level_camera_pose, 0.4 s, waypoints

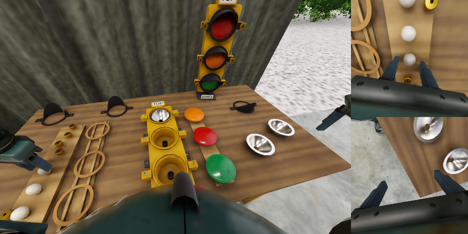R 463 281 186, 0 100 0, 0 0 100, 110. L -454 392 168, 1 100 0, -100 1 4, 47. Base. Head 3 44. Camera 1307, 0 69 72, 100 0 0
R616570296500600500500500600110 L386598292501600500400501504047 B500500500 E500500

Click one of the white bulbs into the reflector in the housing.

L386602292501600500400501505047
